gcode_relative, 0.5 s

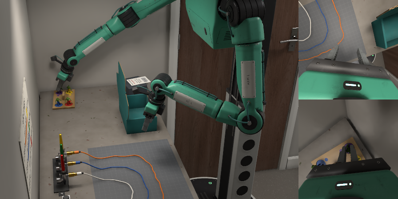R 715 -533 861, 37 -20 -91, -48 -88 0, 14. L 400 122 980, 23 -15 -96, -56 -83 0, 60. Base. Camera 824 1594 1966, -24 -84 -49, -96 28 1

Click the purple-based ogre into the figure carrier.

T1 G91 G1 X-0.4 Y1.1 Z-7.5 A0.0 B0.0 C0.0 S0.0
T2 G91 G1 X-0.4 Y1.2 Z0.1
